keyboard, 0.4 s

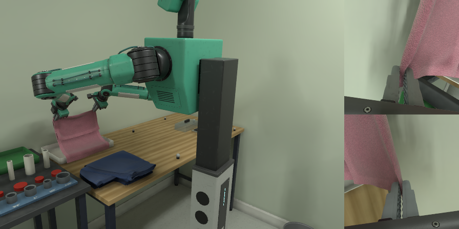R -501 455 1674, -53 73 44, -57 -68 45, 4. L -668 456 1469, -51 72 47, 58 69 -43, 8. Base. Camera 702, 1 27 96, 100 -3 0

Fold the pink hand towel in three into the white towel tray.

R> a24 f29 w20 j1 x2 L> a25 f26 w19 j1 x2
